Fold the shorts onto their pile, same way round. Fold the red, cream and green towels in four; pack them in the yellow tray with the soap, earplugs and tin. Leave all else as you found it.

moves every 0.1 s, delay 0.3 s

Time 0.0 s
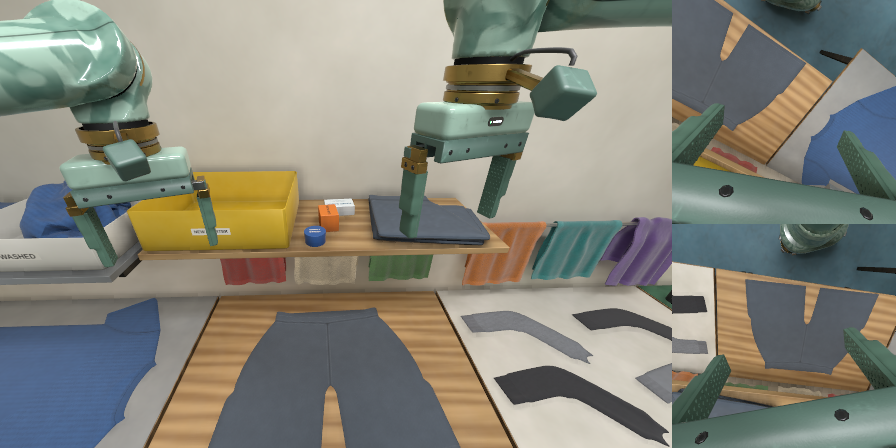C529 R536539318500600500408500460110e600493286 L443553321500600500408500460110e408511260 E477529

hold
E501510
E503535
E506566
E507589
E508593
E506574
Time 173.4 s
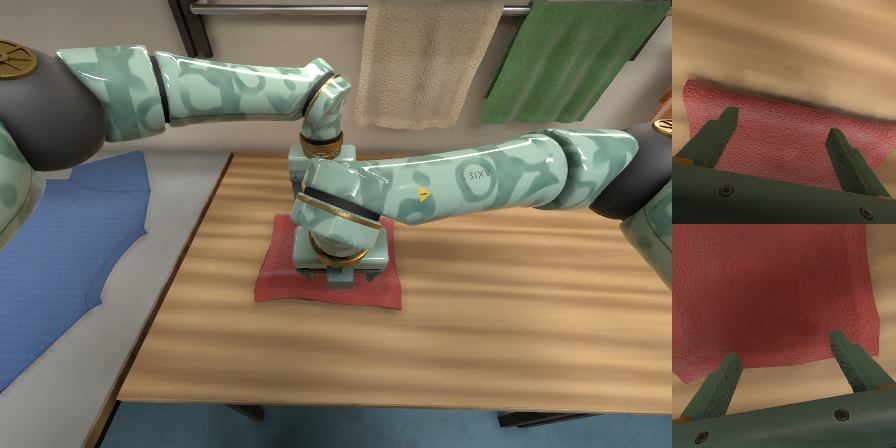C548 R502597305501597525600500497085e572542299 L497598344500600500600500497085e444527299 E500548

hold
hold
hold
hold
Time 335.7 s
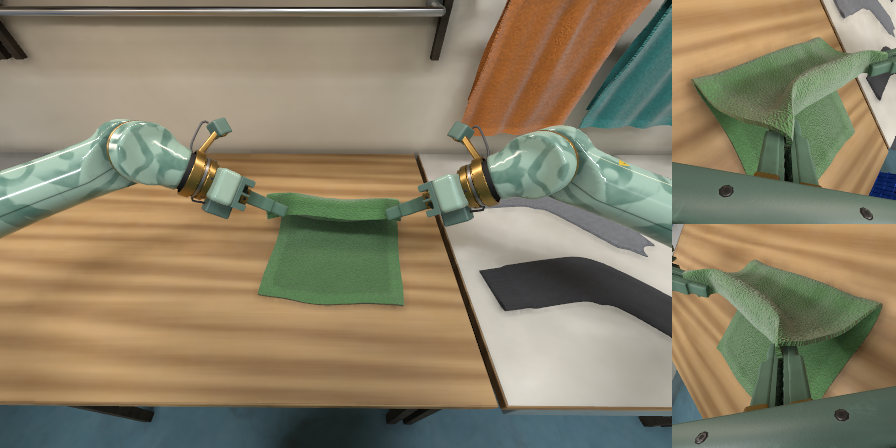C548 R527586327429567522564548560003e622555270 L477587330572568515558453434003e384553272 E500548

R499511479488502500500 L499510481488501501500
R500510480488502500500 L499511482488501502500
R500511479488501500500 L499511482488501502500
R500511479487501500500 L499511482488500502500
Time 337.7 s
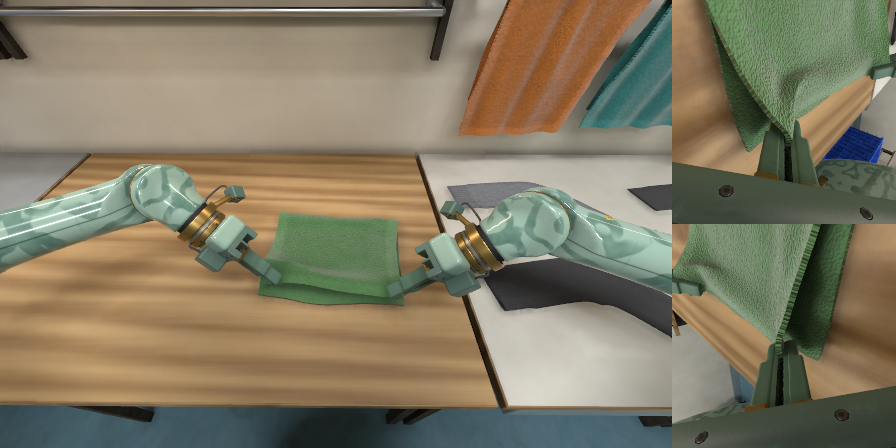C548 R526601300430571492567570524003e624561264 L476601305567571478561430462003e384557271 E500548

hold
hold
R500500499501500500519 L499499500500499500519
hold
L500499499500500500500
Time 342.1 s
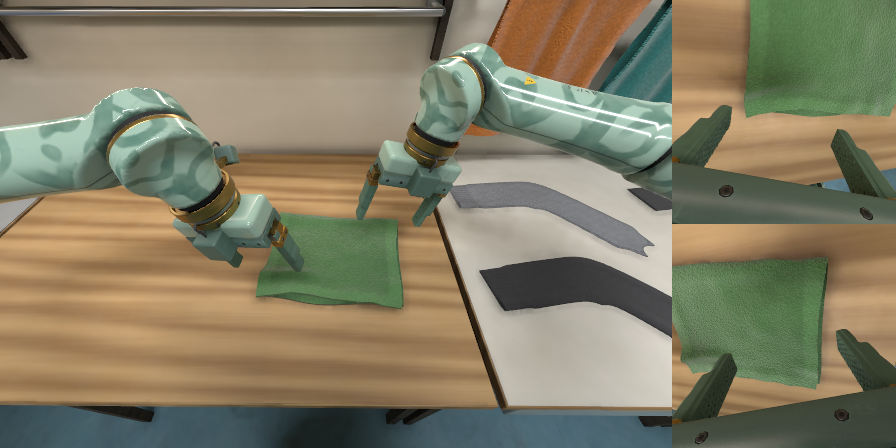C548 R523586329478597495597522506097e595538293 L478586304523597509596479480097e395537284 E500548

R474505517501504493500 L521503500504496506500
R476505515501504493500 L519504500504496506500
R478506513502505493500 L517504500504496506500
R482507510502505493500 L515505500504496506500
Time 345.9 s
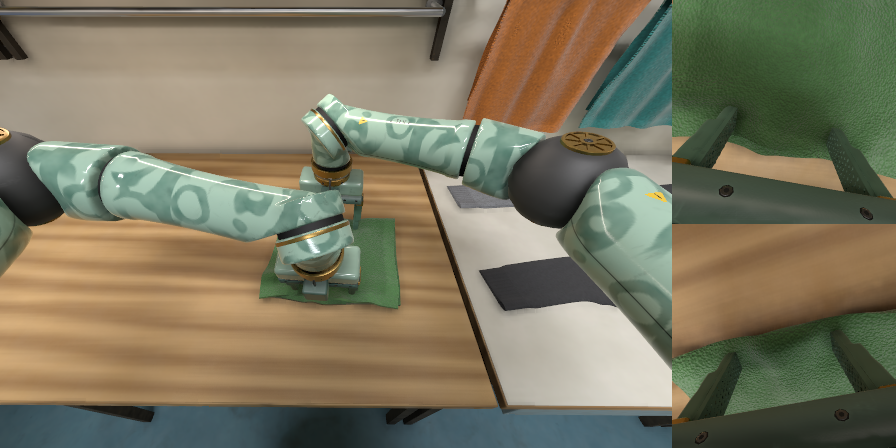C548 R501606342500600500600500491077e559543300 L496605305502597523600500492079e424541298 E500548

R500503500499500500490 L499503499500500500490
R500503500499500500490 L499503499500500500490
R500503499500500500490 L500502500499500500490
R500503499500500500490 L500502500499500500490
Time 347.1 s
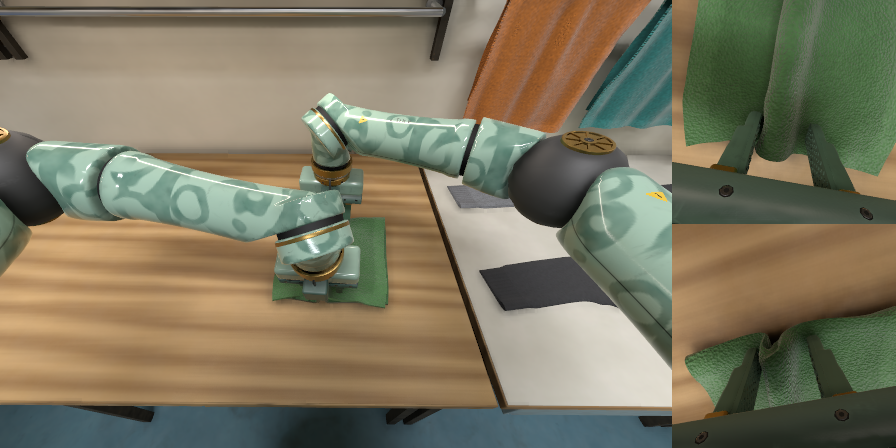C548 R501606342500600500600500491044e559543300 L496605305502597523600500492044e424541297 E500548

R500501500500500500490 L500501500500500500490
R500502500500500500490 L500502500500500500490
R500503500500500500490 L500502500500500500490
R500503500500500500490 L500502500500500500490
R500502500500500500490 L500502500500500500490
R500503500 L500503499500500500490
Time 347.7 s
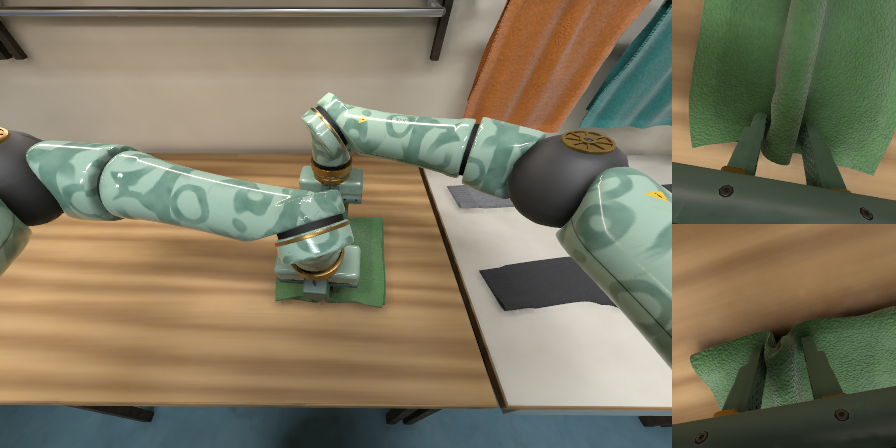C548 R501606342500600500600500491035e559543300 L496605305502597523600500492034e424541298 E500548

R501503500500500500490 L500503499500500500490
R501503500500500500490 L500502499500500500492
R501503500500500500491 L500502500499500500492
R501503500500500500491 L500503500499500500494
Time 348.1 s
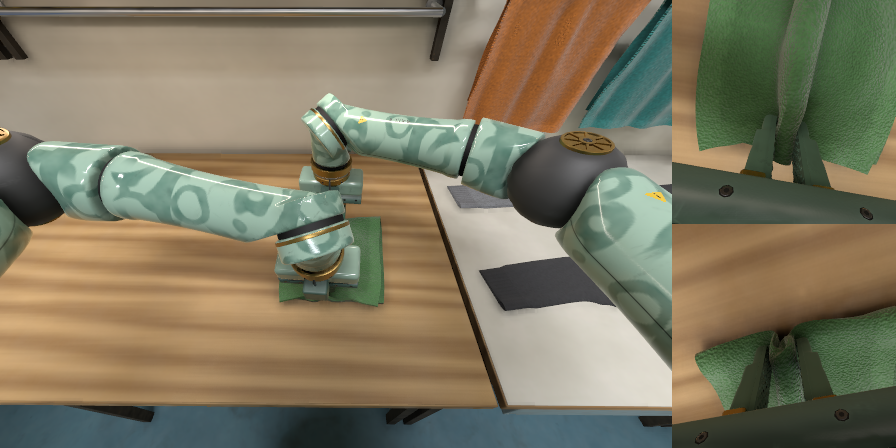C548 R501606342500600500600500491024e559543300 L496605305502597523600500492015e424541298 E500548

R501504500500500500493 L500503499500500500494
R501503500500500499493 L500502499500500500494
R501503500500500499493
hold
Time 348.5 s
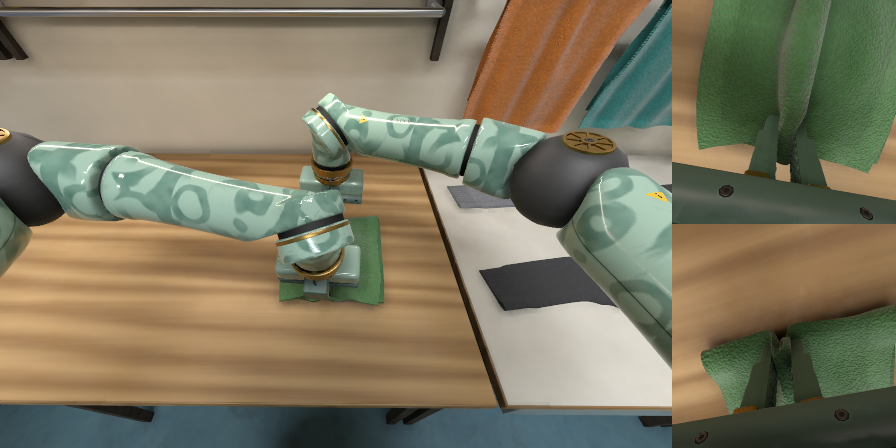C548 R501606343500600500600500492013e559543300 L496605305502597523600500492012e424541298 E500548

L500503499
hold
hold
R501503500
hold
hold
L500502499
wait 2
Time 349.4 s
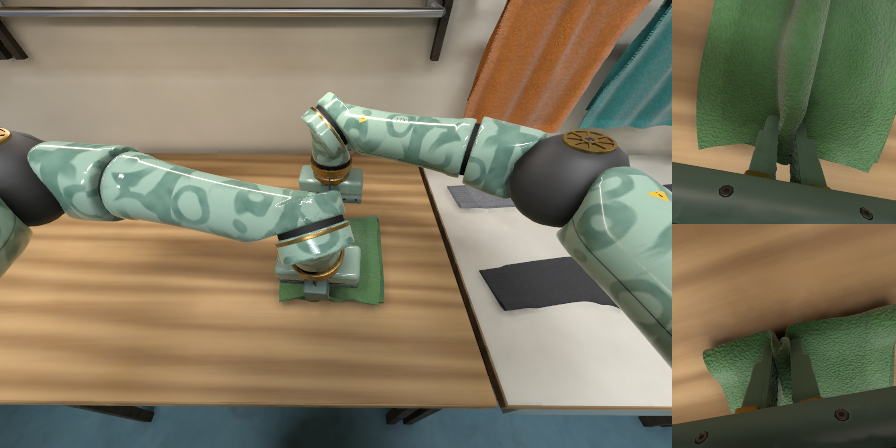C548 R501606342500600500600500492012e559543300 L496605305502597523600500492012e424541298 E500548

R502499499 L500498499
R502493499 L500492498
R501486498 L500485497
R500479497 L500478496
R500474496 L500474496
R501474495 L500474495
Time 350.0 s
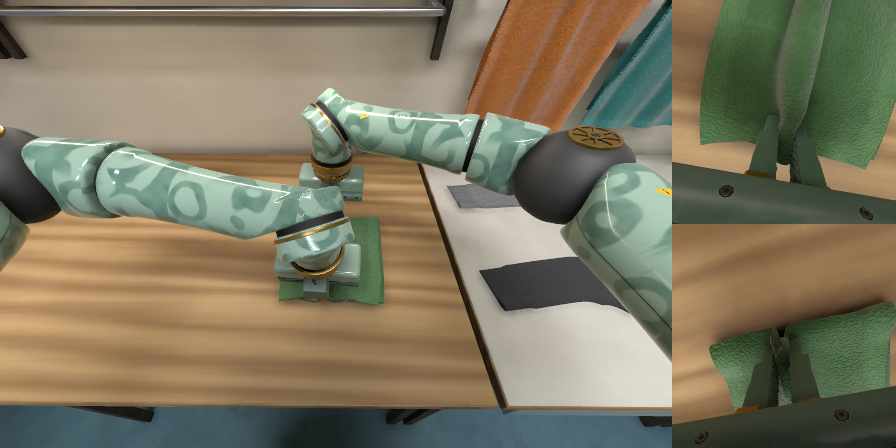C548 R501603342500600500600500492011e559541300 L496602304502597523600500492012e424539297 E500548

R501477494 L500477496
R500480493499501500500 L500481496500501500500
R501486493499505500500 L499486496500505500500
R502490492500510500500 L498490496500510500500
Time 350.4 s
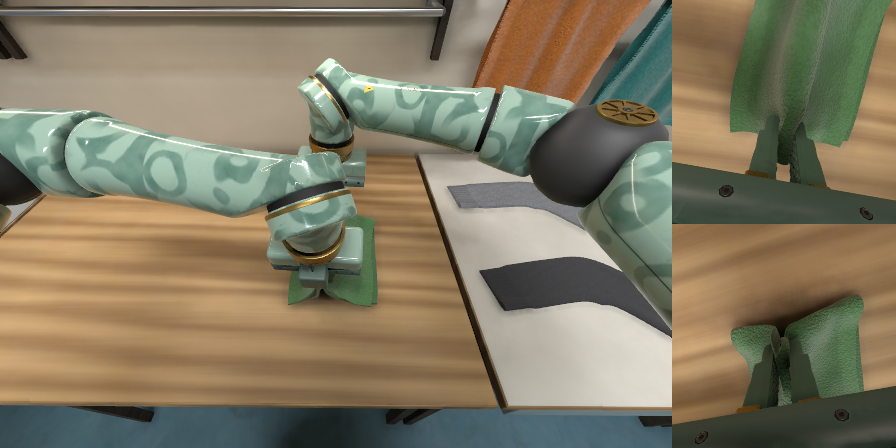C548 R501592340500600500600500492011e561534300 L496591303502597523600499492012e423532297 E500548

R505493491500513500500 L497493495500513500500
R507494489500514500500 L496494494500514500500
R509495488500515500500 L494495494500515500500
R511496487500516500500 L492496495500516500500
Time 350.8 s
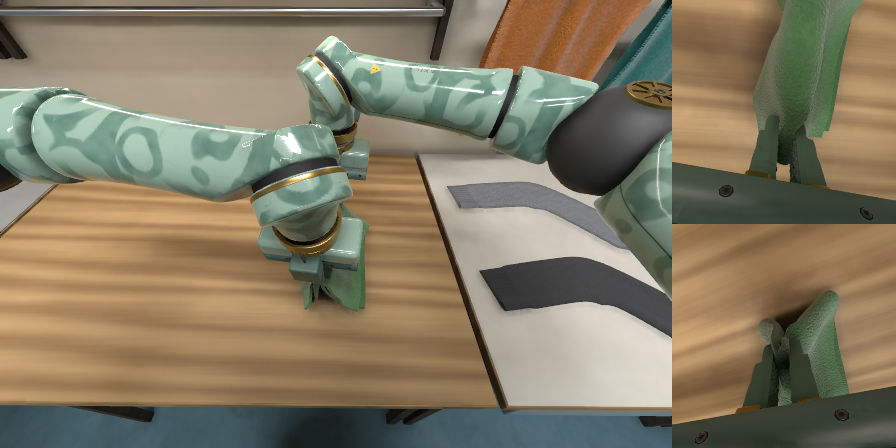C548 R502587337500600500598500479011e564532299 L496587301505597522598500480012e421529296 E500548

R512497487499516500500 L490497495500516500500
R512497486499515500500 L490497494500515500500
R512496485499515500500 L490496495500515500500
R512496485500515500500 L490496495500515500500
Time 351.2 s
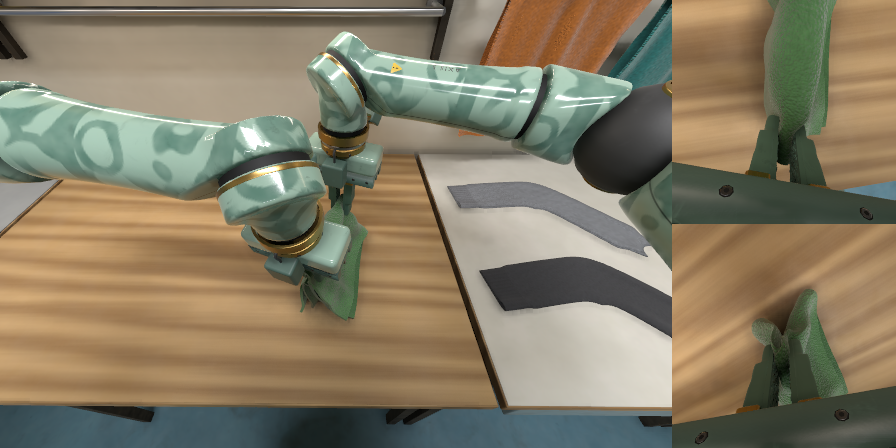C548 R506586332500600500591500458011e571532299 L492585299510597521591500458011e415528294 E500548

R511496485500515499500 L490496496500515500500
R510496485500516499500 L490495497500515500500
R508494485500516500500 L491494498500515500500
R506493484500515501500 L493493498500515500500
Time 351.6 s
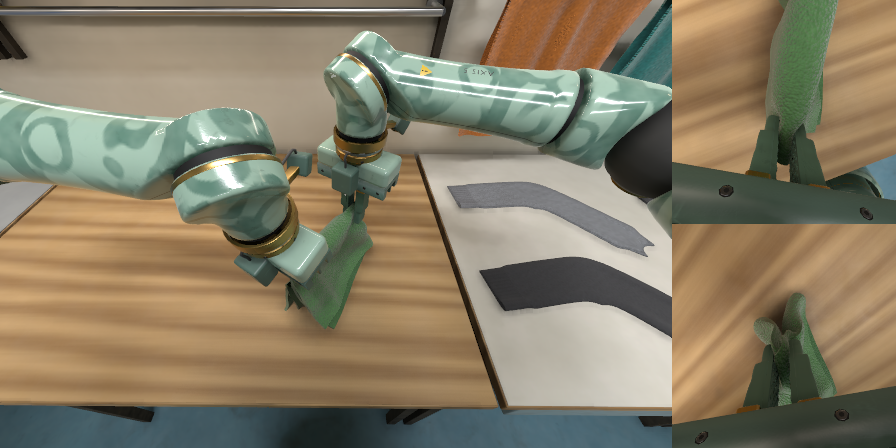C548 R511584326500600500580500440011e578532298 L488584297514597518580500439011e408527291 E500548

R505492484501515501500 L494493499501515501500
R505492483501515500500 L494492501502515501500
R505491481501515500500 L495491501502515501500
R504490481502515500500 L495490501502515500500
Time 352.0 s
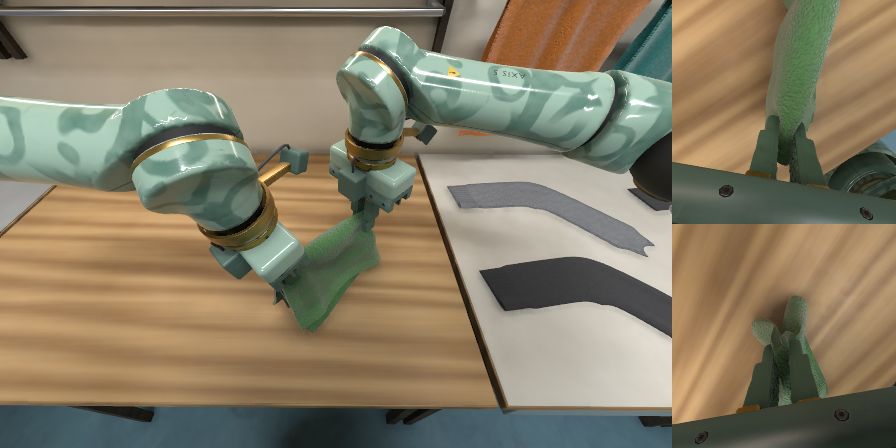C548 R514581319499600502564502423011e583533297 L485581297518597515564501423011e403526288 E500548

R504489481502516501500 L495489501502515500500
R503487481502516501500 L494488501502515501500
R503487483501515500500 L495487501502515501500
R503487485501515500500 L495487500502515501500
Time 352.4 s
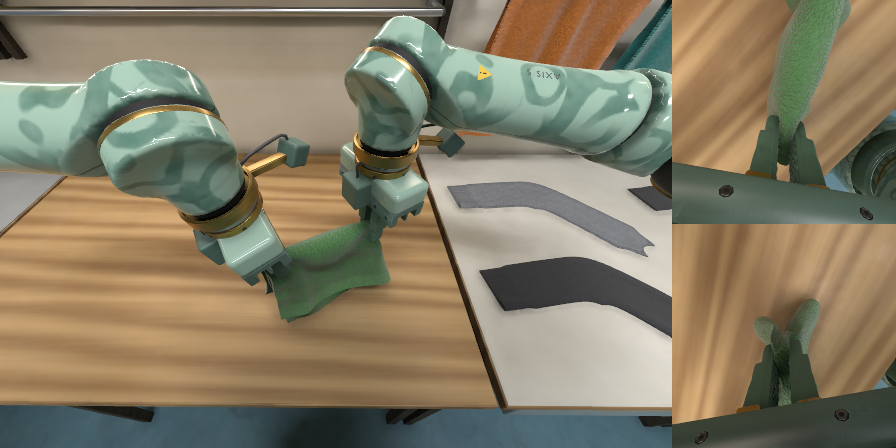C548 R516577312499600505546505411011e587532296 L482577297520597514546503411011e399524285 E500548

R502486487502515501500 L496486500502515501500
R501485489502514501500 L497485500502514501500
R501483491502510500500 L496484500502510501500
R500482492502506500500 L496482500502506500500
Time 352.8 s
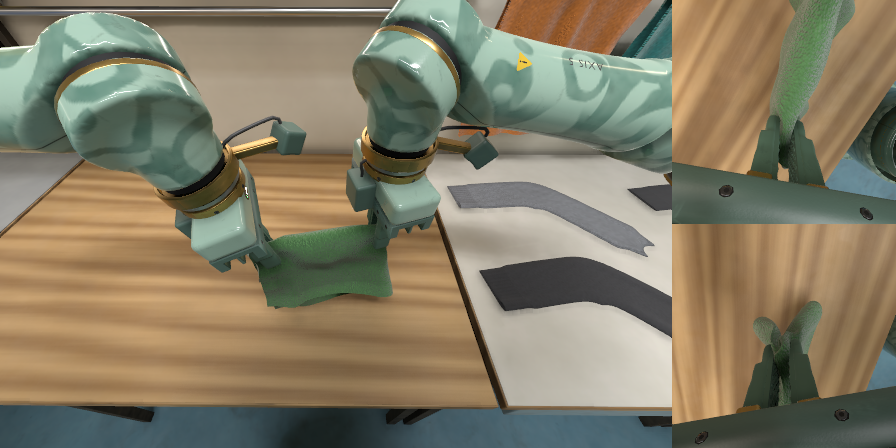C548 R517572305499600508525508403011e588530295 L481571298522597513525507403010e397521283 E500548

R500480492502505500500 L496480500502504500500
R500478493502504500500 L496479500503504501500
R500477494502504500500 L496476500503504501500
R499475495502504500500 L496474500502504501500
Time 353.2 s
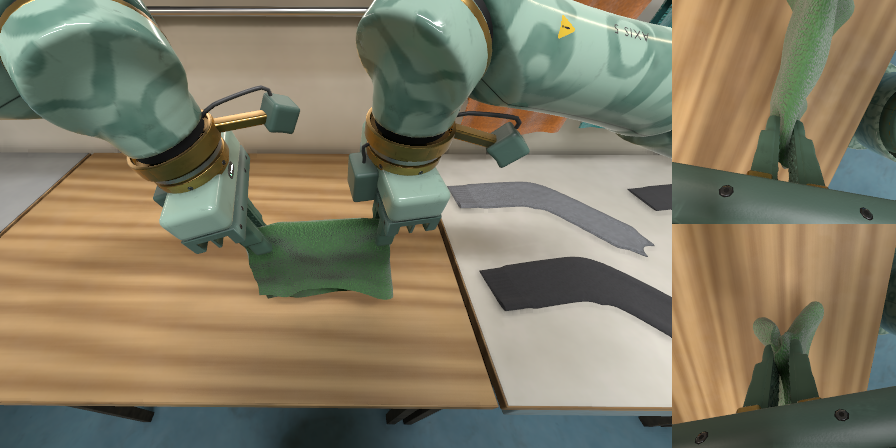C548 R517565302500599510515510402011e587527295 L479565298523596513515509402010e396519281 E500548

R499473495502504500500 L497472500502504501500
R499473496502504500500e495484497 L497472499502504502500
R499474497502504500500 L497473499502504502500
R498477499502504500500 L498476500502503501500
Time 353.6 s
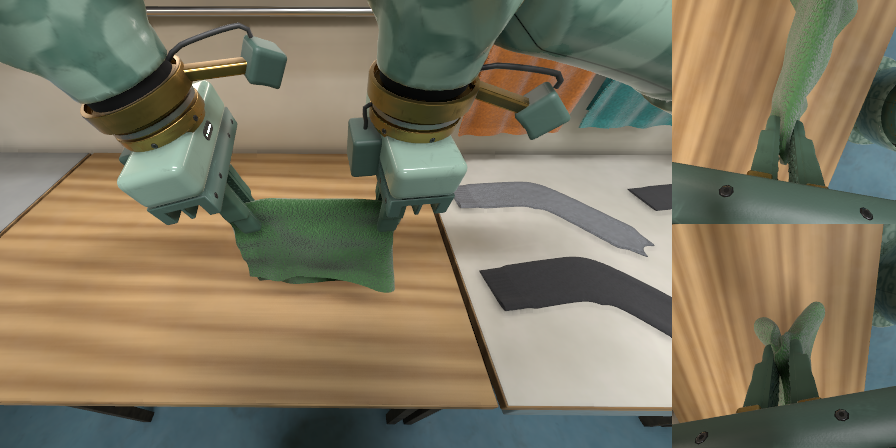C548 R516554299500599514509514401011e585519294 L478553299524596515509513401010e395512278 E500548

R498482500502503500500 L498482500502502501500
R499487500 L498487500
R500492499 L499493500501501500500
L500497500
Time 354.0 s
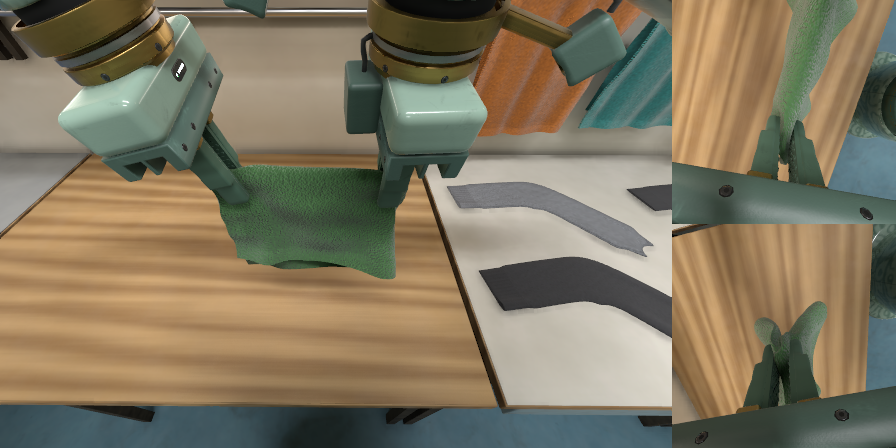C548 R515544299500599517504517401011e583513292 L477544299523596517504516401010e396507276 E500548

hold
R501500500
hold
hold
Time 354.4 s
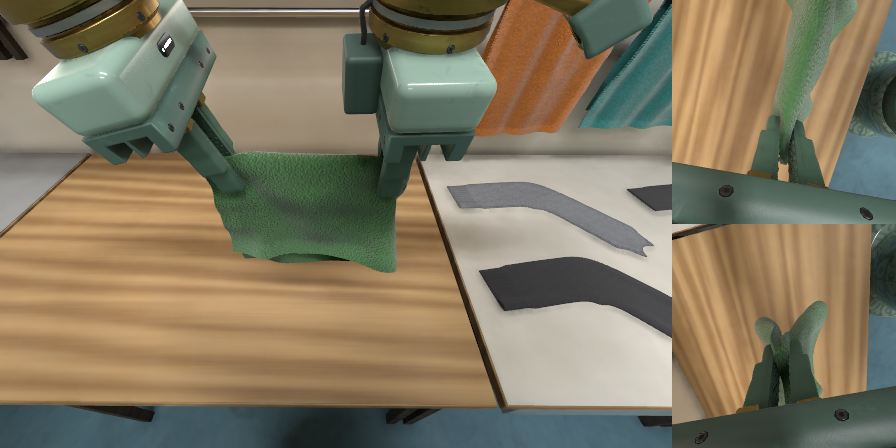C548 R514542299500599517503517401011e583511292 L477542299524596517503517401010e396507276 E500548

hold
hold
hold
hold
hold
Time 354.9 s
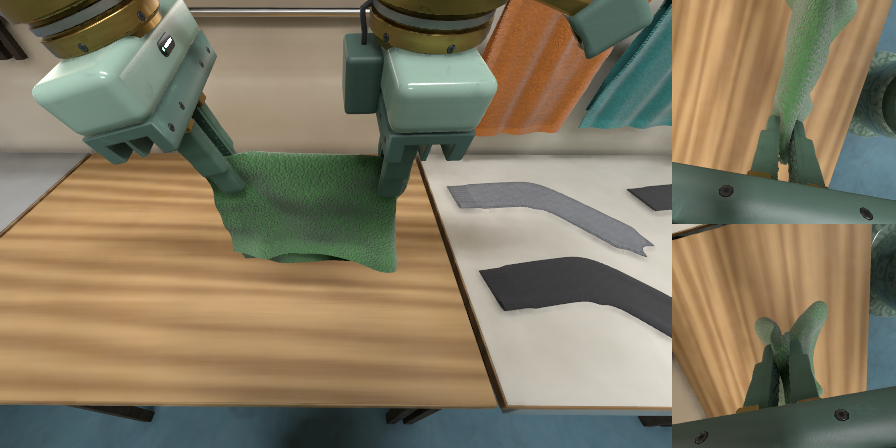C548 R514542299500599517503517401011e583511292 L477542299524596517503517401010e396507276 E500548

R500494500 L500494499
R499490500 L501489499
R499492499 L501491499
hold
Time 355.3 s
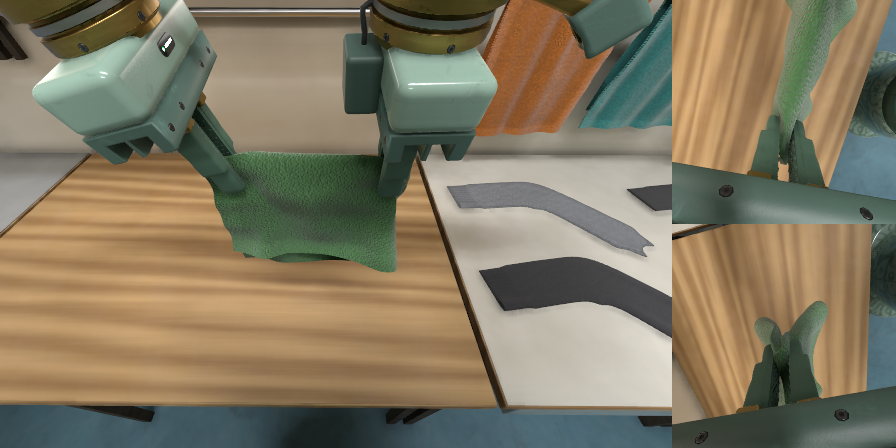C548 R514542299500599517503517401011e583511292 L477542299524596517503517401010e396506276 E500548

hold
hold
hold
hold
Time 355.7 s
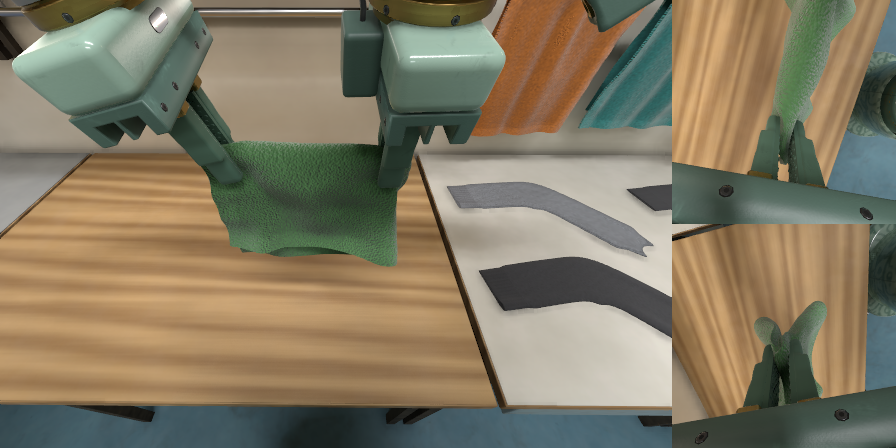C548 R514540299500599517504517401011e582509291 L478539299523596517504517401010e397505276 E500548

R500499500501501500500
R500498499 L500498499
R500495499 L500495499501501501500
R500492498e501491496 L500492499e501491497
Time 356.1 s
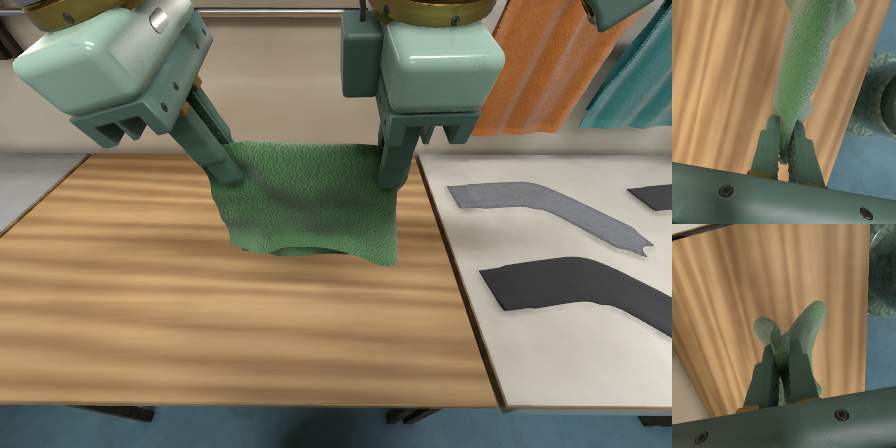C548 R514540299500599517504517401011e582509291 L478539299523596517504517401010e397505276 E500548

R500488498e501486493 L500488499e501487495
R500485498e501483492 L500485498e500487495
R500483499e501481492 L500483498e501486495
R500479500e501478490 L500480499e501481493
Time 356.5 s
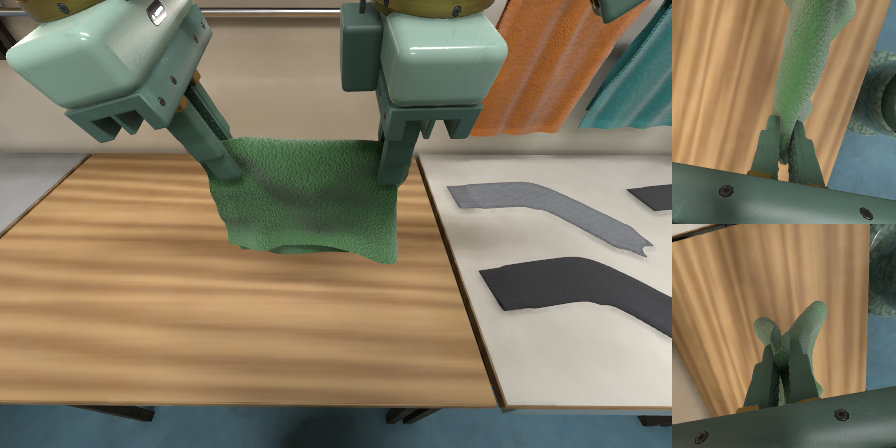C548 R514539300500598517503517402011e582507290 L478539300523596517503517402010e397504275 E500548

R500476498e501475489 L500476498501500500500e502479492
R500475498e500476490 L500475499e502480493
R500477499501501500500e500478491 L500478500e502481494
R500479500e500478491 L500479500e502480493
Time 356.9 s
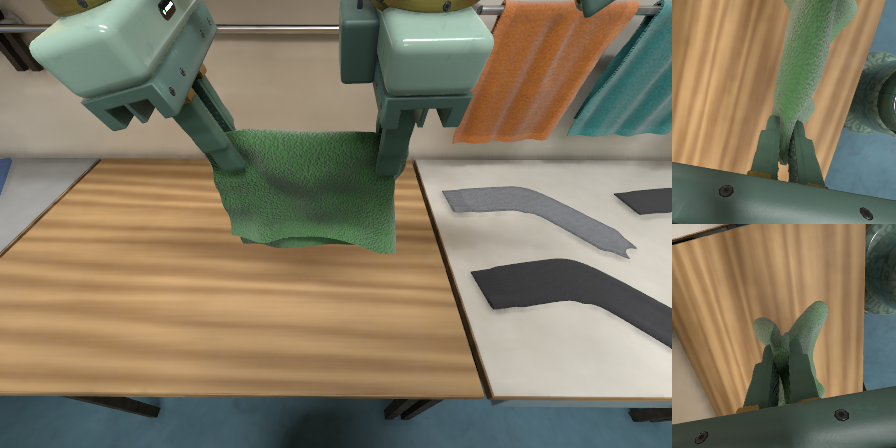C548 R514538304500598517503517402011e582505290 L478538303523596517503517402010e398503277 E500548

R500481499e500480492 L500481499e501481494
R500480499e500479492 L500480499e501481494
R500478500e500477491 L500478499e502478493
R500480499e500478492 L500480499e502479493
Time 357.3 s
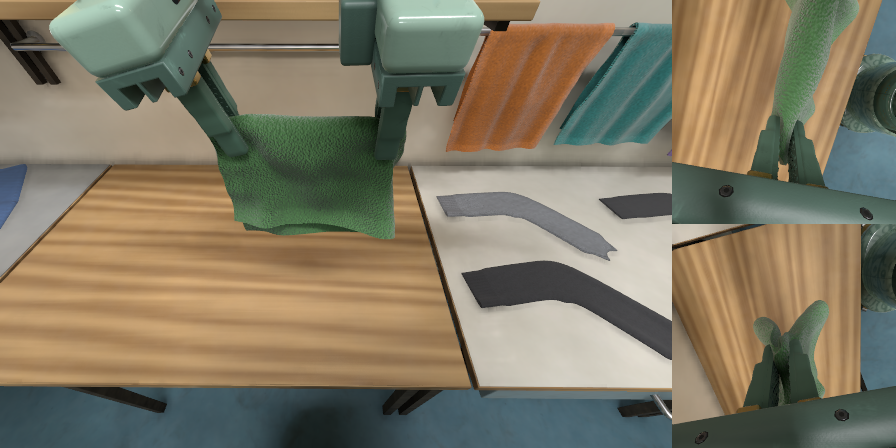C548 R514537308500598518503518402011e582504291 L478536307523596518504517402010e399503278 E500548

R500480499e500479492 L501480499e502480494
R500480500e500479493 L501480500501501500500e502481495
R500478500e500478492 L500478500e501479494
R500479499e500478493 L500479499e501479494
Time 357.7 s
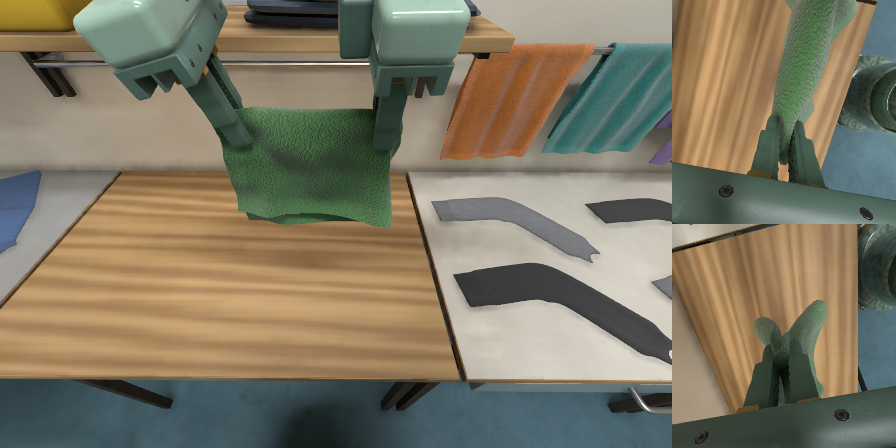C548 R514538312500598518503518402011e582504292 L478537312523596518504517402010e399504280 E500548

R500478499e499477492 L500478499e502477494
R500477500e499477492 L500477500e502478494
R500479500e499479493 L500479500e502480495
R500481499e499480494 L500481499e501481495
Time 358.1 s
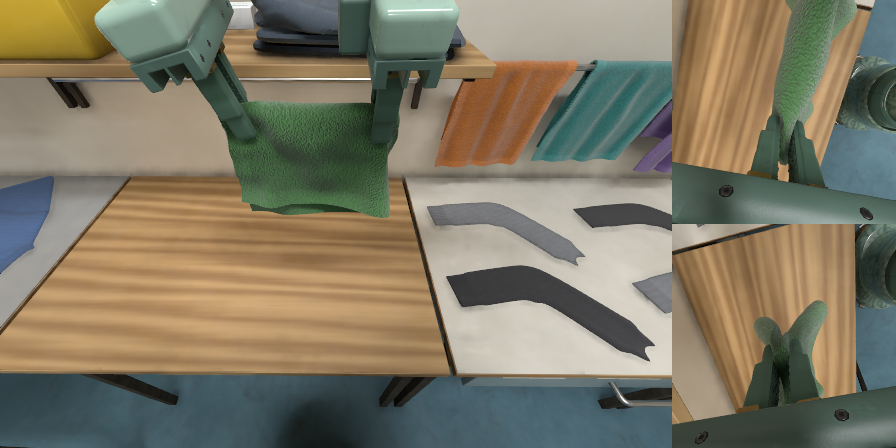C548 R514538316500598518503518402011e582504293 L478538316523596518503518402010e400504282 E500548

R500481499e499480494 L500481499e501480495
R500480500e499479494 L500480500e502480496
R500479500e499479494 L500480500e502480496
R500479500e499480495 L500480500e502480496
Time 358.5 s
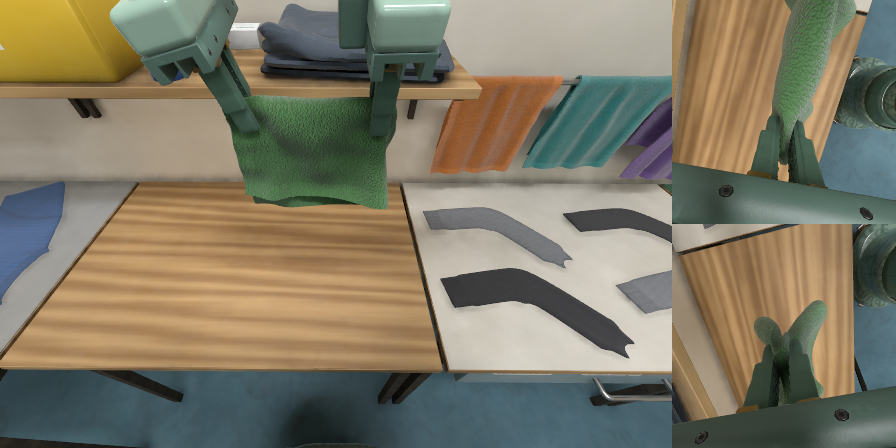C548 R514538320500598518503518402011e581503294 L478538320523596518503518402010e401504283 E500548

R500480499e499480495 L500480499e502480496
R500480499e499479495 L500479499e502479496
R500478500e499478495 L500478499e502478496
R500477500500500501500e499477494 L500477500e502477496
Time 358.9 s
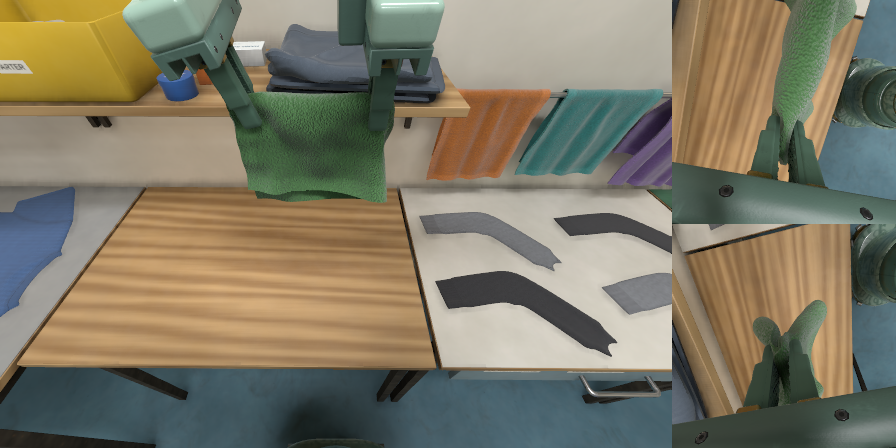C548 R514538323500598518503518402011e581503294 L478538323523596518503518402010e402504285 E500548

R500480500e499479495 L500480500500500500500e502480497
R500482500e499481496 L500482500e501482497
R500482500e498481497 L500482500e501482497
R500479500e498479496 L500479500e501480497
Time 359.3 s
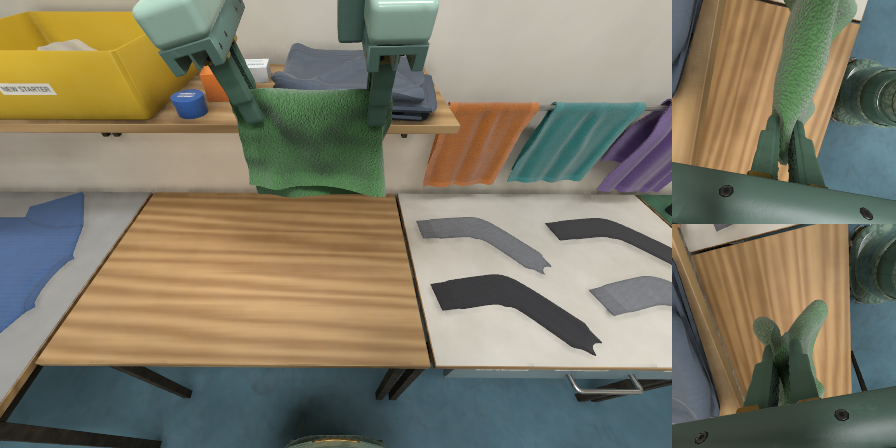C548 R514539326500598518503518402011e580503295 L478538326523596518503518402010e403504286 E500548

R500479499e498479496 L500479499e501479497
R500479499e498479496 L500479499e501479497
R500481500e498479497 L500481500e501480498
R500481500e498479497 L500481500e501480498
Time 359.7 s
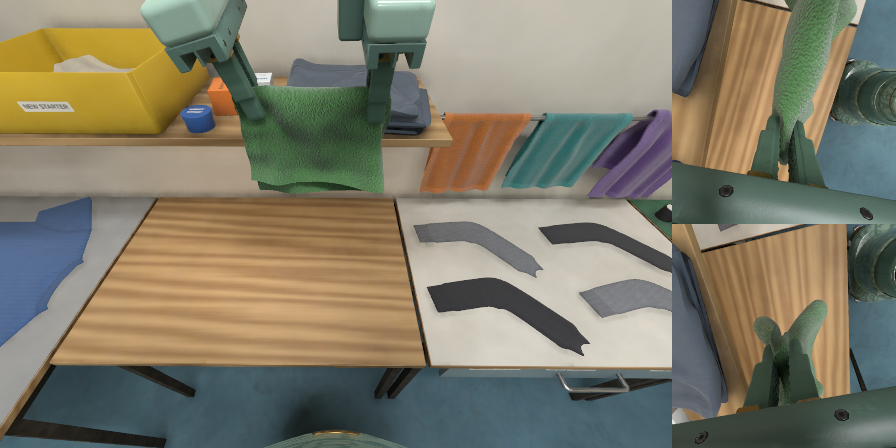C548 R514539329500598518503518402011e580503296 L478538328523596518504518402010e403504287 E500548

R500479500500501500500e498478497 L500479500e501479498
R500477499e498477497 L501477499e502478498
R500478499e499478497 L501478499e502478498
R500479500e499478497 L500479500e501479498
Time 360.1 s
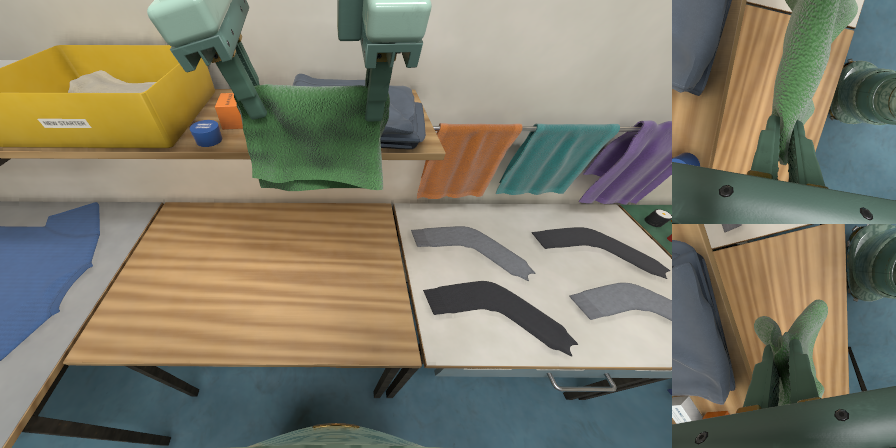C548 R514539331500598518503518402011e579502296 L478539330523596518504517402010e404504288 E500548

R500480500500500500500e499479497 L500480500e501480498
R500480500e499479498 L500480500e501480498
R500482500e500481499 L500482500e500481499
R500485499e501482500 L500485500e499483500
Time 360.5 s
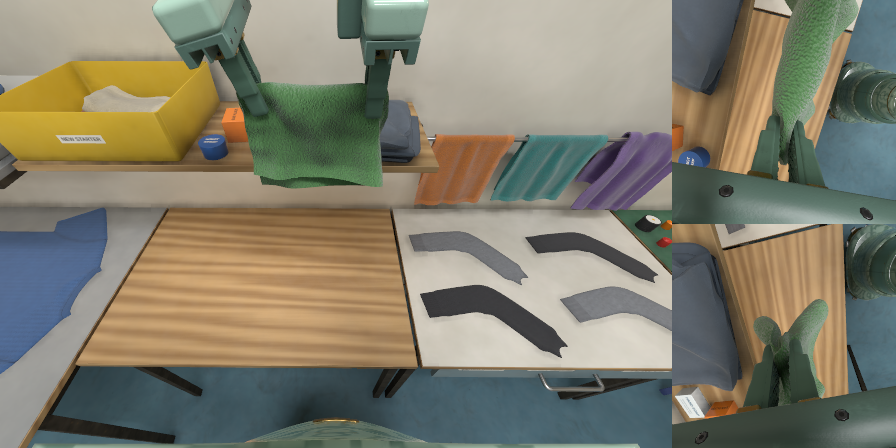C548 R514540332500598518503518402011e579502297 L478539332523596518504518402010e404505289 E500548

R500490499e501487499 L500489499e499488500
R501492500e500491499 L500492499500501500500e500492499
Re500495499
R500497500 L500498500
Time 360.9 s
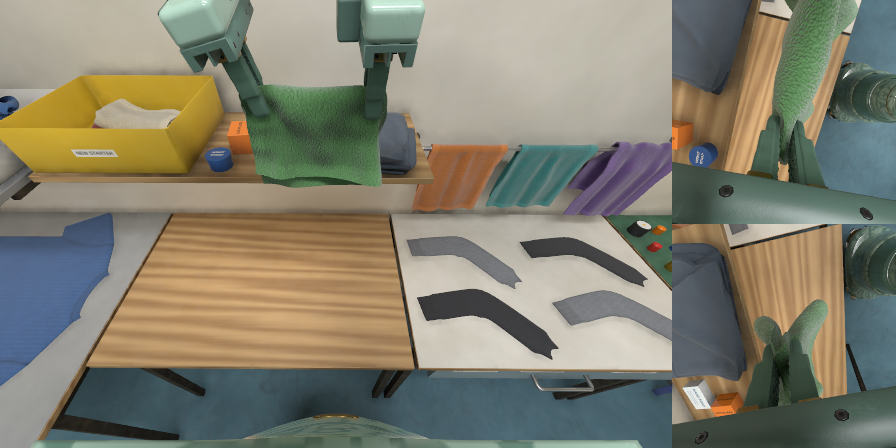C548 R514542334500598517503517402011e579504298 L478541334523596518504518402010e404506290 E500548

L500499500500500500500
hold
hold
hold
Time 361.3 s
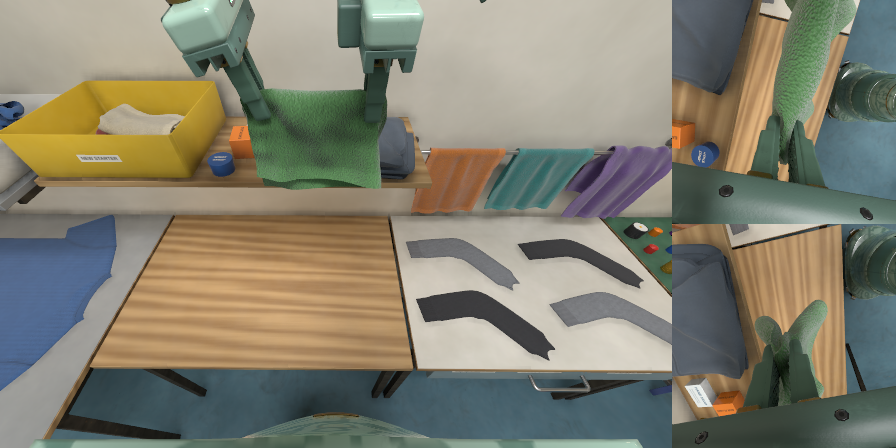C548 R514542334500598517503517402011e579504297 L478541334523596518503517402010e404507290 E500548

hold
L500499499
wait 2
B500502500
B502507501
B504516502
B507525503
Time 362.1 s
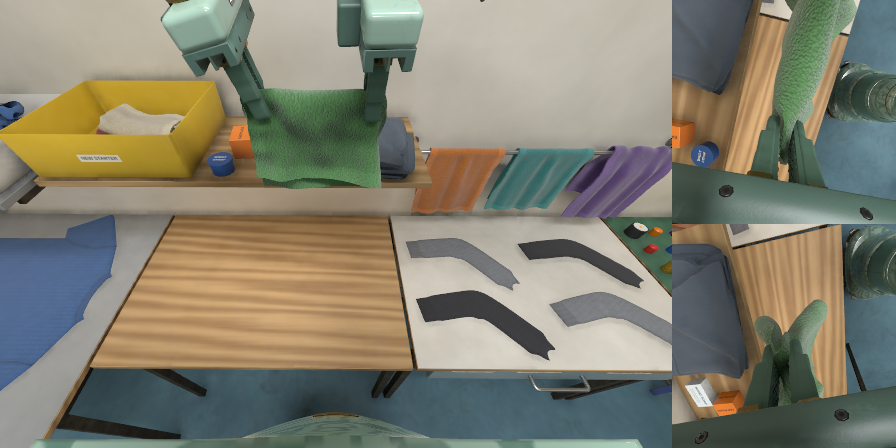C548 R514542334500598517503517402011e579504297 L478541334523596517504517402010e404507290 E500548

B508532504
B510539505
B512546506
B513551506
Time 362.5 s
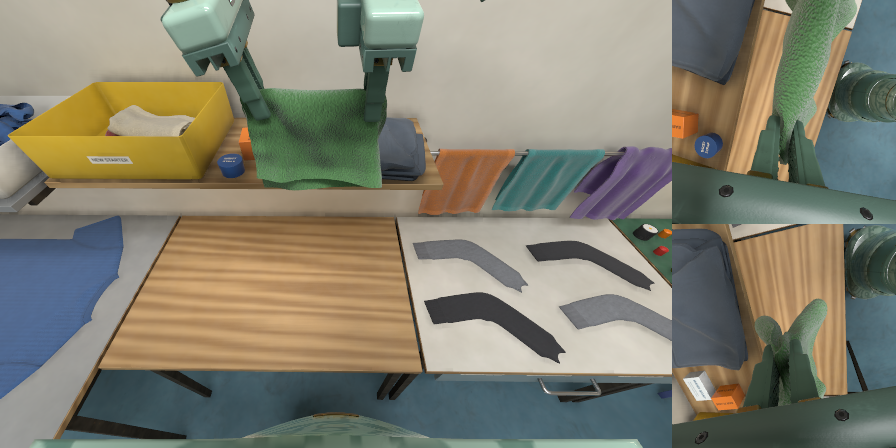C548 R514542334500598517503517402011e579504297 L478541334523596517503517402010e404507290 E500548

B514556507
B515559507
B516562508
B516563508
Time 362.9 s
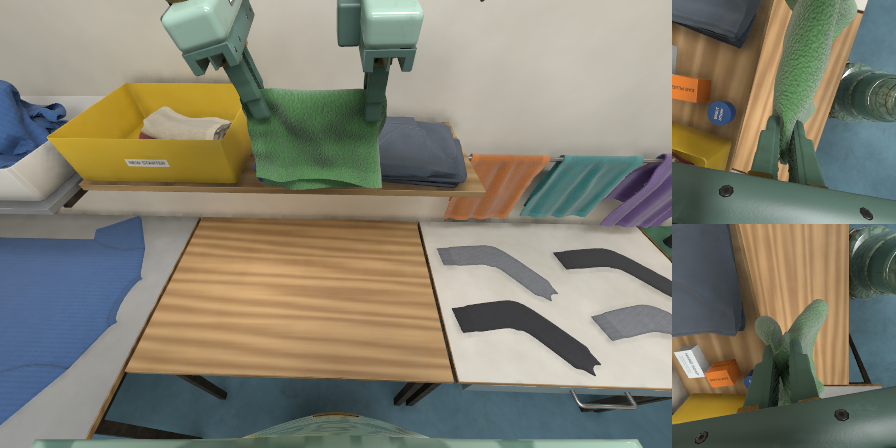C548 R514542334500598517503517402011e579504297 L478541334523596517503517402010e404507290 E500548

B516563508
B516561508
B516560508
L501499499 B515557507
